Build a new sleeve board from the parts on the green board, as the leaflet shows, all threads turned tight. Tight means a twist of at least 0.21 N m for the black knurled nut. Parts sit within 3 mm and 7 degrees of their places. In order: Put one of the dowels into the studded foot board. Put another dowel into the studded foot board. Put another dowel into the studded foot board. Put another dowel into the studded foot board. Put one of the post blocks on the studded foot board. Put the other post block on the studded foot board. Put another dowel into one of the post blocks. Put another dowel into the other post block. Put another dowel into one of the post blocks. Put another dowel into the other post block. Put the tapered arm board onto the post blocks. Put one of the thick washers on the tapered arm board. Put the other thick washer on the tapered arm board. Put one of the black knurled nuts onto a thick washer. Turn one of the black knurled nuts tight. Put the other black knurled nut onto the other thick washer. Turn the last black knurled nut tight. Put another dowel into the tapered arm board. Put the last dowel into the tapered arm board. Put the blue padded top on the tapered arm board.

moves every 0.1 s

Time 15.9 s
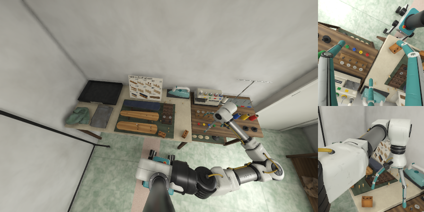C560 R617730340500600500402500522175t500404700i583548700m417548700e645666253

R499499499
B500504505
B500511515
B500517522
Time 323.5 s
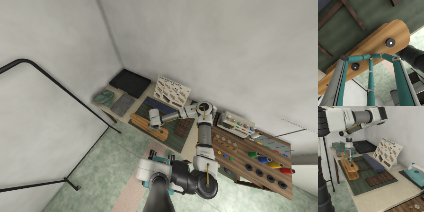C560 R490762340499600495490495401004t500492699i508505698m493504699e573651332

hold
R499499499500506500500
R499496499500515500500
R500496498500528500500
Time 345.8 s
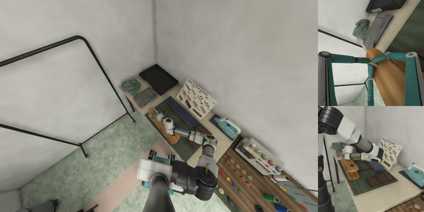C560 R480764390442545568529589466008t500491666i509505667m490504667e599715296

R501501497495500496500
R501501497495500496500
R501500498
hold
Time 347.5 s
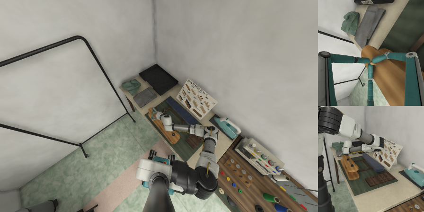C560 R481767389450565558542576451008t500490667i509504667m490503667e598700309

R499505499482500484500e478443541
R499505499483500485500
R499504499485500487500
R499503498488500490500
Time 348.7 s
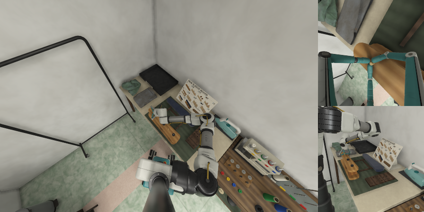C560 R483771387466585540555552435007t500490667i509503666m490503667e587677325

hold
R499499499500500500500
hold
hold
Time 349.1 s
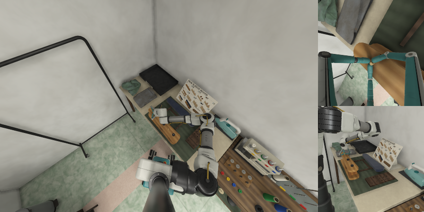C560 R483771387466585540555552435007t500490667i509503667m490503667e587677325

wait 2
Ri499501499m502502499
Rt500496500i502503500m499503500
Rt500493501i505505501m496505501
Rt500493501i505504501m496505501
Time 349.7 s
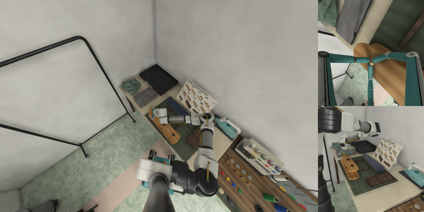C560 R483770387466585540555552435012t500486667i511505666m489505667e587677325

Ri505504502m495505501
Ri505504502
R499499500497500497500m496504502
R499497500491500492500i504504502m497504502
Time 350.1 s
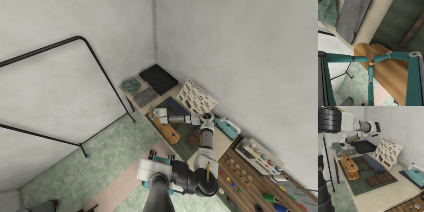C560 R483770387466586539556551435021t500483667i515507667m485508666e586676326

R499494500486500488500
R498491500483500486500
R498488498482500485500i499499500m501500500
R498487497482500484500m502498499
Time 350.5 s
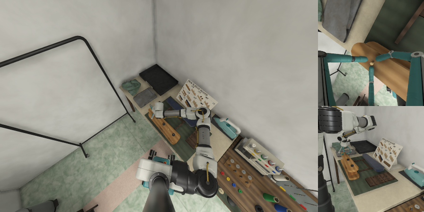C560 R484769386480595523562531428026t500483667i517511668m483511668e574664331

R499487496482500484500i498498499
R499488495481500484500
R499489495485500488500
hold
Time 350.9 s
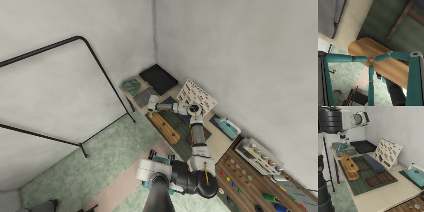C560 R486766384497600503565505424023t500483667i515509667m485509667e559660334

R499496497496500497500
hold
hold
hold
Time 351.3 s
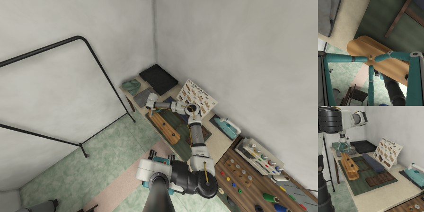C560 R486765383500600500565500424022t500483667i515509667m485509667e557659334

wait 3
Rt500505500i496498500m504497500
hold
R498502499t500505500i496498500m504497500
R498504499t500505500i496497500m504498500
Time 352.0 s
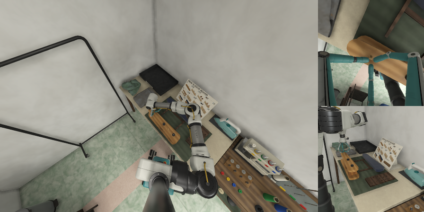C560 R486765383500600500565500424013t500488667i512507667m489506667e557660334

R499507499t500505500i496497500m504498500
R499507499t500505500i496497500m504498500
R499508499t500505500i496498500m504498500
R499507499t500505500i496498500m504498500
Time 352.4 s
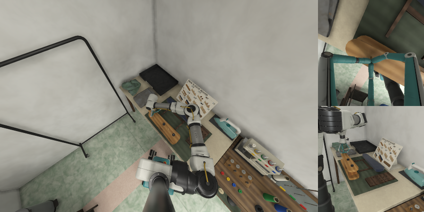C560 R486768383499600500565500424002t500494668i507504667m493504667e556661334

R499508499i496498500m504497500
R499507499t500502499i498499499m501499499
R500507499t500508495i490494493m510494493
Rt500515489i481489486m519489486
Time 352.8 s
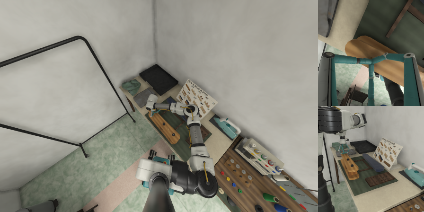C560 R485769384499600500565501424000t500497666i505504667m495504667e556663334

Rt500521484i474484479m526484479
hold
hold
Rm524485482
R499502498
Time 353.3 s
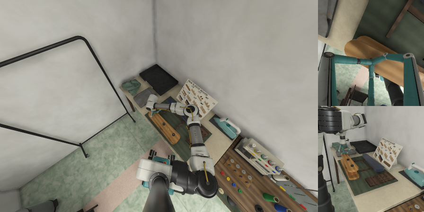C560 R486769384499600500565500424000t500498664i504503665m496503665e556663334

R499498498i475485482e498497501
R499497498
hold
R499497499
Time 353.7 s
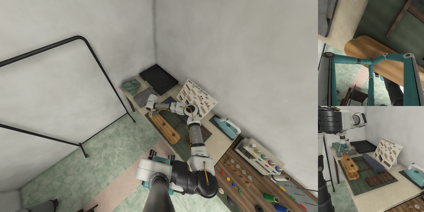C560 R486769383500600500565500424000t500498665i504503665m496503665e556661334

hold
hold
hold
hold
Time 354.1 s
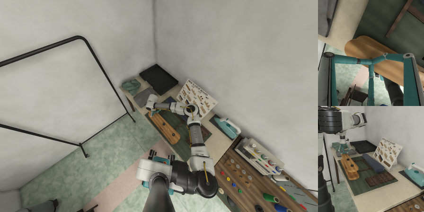C560 R486768383500600500565500424000t500498665i504503665m496503665e556661334

R499487499t500516489i479488486m520488486
R499474499t500511491i484491489m516491489
R499459499t500499497i496498496m504498496
R499455498t500487501i508505502m492505502
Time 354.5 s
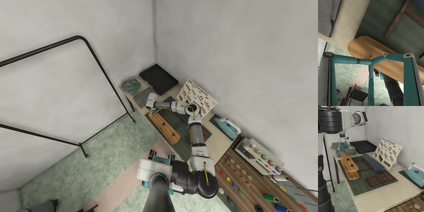C560 R486762383499600500565500424000t500496665i504503665m496503665e558657334

R499465499t500485502i511508503m489508503e503478501
Rt500488503i510507503e500486500
Rt500496502m495503502
Ri501500500m499500500
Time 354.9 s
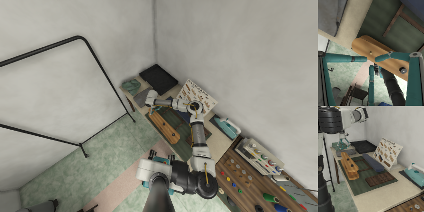C560 R486753383499600500565500424023t500482667i515510668m485510668e559652334

Rm500499500
Rt500501500i499499500
Rt500498504i502500504m498500504
Rt500481519i516508518m484508518
Rt500451531i541523531m459523531
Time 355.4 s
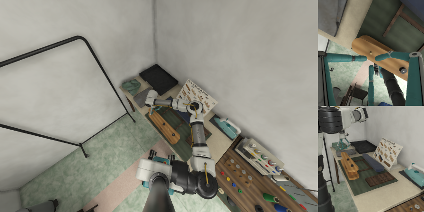C560 R486754383499600500565500424032t500477674i519511675m481512675e559652334

Rt500434526i552530526m448530526
Rt500446512i544526513m455526513
Ri529517501m470517501
Rt500489499
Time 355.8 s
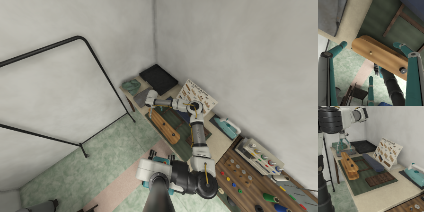C560 R486754383499600500565500424168t500407700i577545701m422545701e559652334

Rm494503499
hold
R501495500500504499500t500506500i495497500m505497500
R505488501500513499500t500512500i490494500m510494500
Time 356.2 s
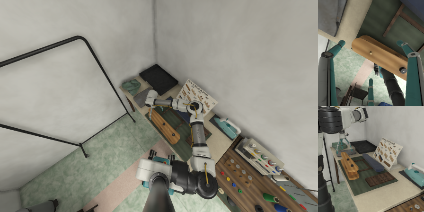C560 R486753383500600500564500423175t500405700i582548700m418548700e559652334

R512483502500523500500t500511500i491494500m509495500
R519484504500532500500t500511499i491494499m509495499
R524488504500537500500t500511500i491494500m509495500
R526491505500539500500t500510500i492495500m509495500e519492497
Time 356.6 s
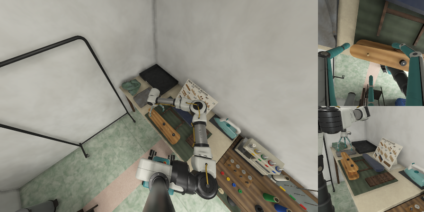C560 R492749385500600500537500407145t500421699i568539700m431540700e564649334

R527493506500540500500t500506501i493496501m506496501e518491497
R527494506500540499500t500501500i499500500m501500500e517492496
R527496505500540499500t500502500i498499500m502499500e515494497
R527498506500540499500t500509501i490494501m511494501e516496496
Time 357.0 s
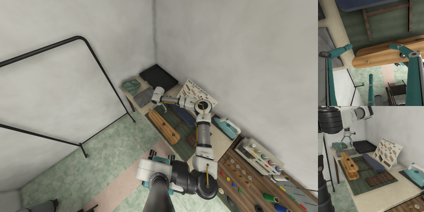C560 R501747387500600500491500400134t500427700i563536700m436537700e570645332

R528498506500541500500t500501500i498499500m501499500e517495496
R528499506500541500500t500497499i503502499m498501499e516496496
R528499505500541500500e514496497
R528500505500540500500
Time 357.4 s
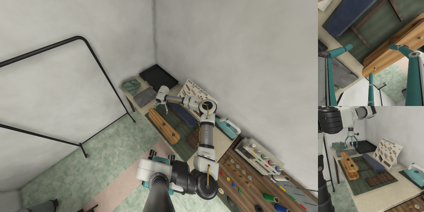C560 R511747389500600500446500416132t500427699i563536699m437536700e575644331

R527500506500540500500
R527501506500540500500
R527502506500541499500e510498497
R527502506500541499500e511498496
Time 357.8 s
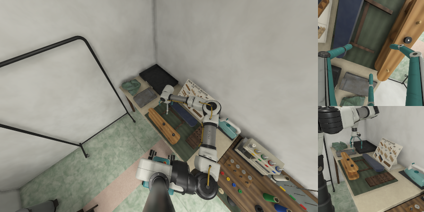C560 R520747392499600500414500450134t500426699i564537699m437537699e581643329

R527502506500540499500e510497496
R527503506500540500500e511499496
R528504506500540500500
R527504506500541500500
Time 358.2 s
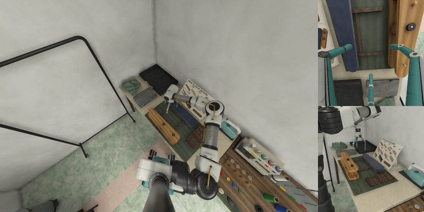C560 R530749394500600500400500495134t500426699i564537699m437537699e584642328

R527504506500541500500
R527505505500541499500e508501497
R527506505500540499500e506501498
R526507505500540499500e505501498
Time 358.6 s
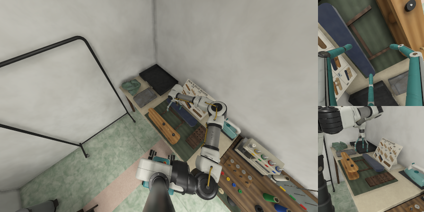C560 R539751396500600500409500541134t500426699i564537699m437537699e587642327

R526507506500540500500e507503497
R527508506500540500500e507504497
R527508506500540500500
R526509505500540500500
